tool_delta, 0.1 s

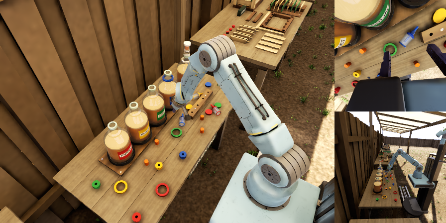R 17 891 824, -22 94 26, 75 0 66, 72. Base. Camera 1050, -2 74 67, 100 3 0

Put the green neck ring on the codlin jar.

R466476529500500499500
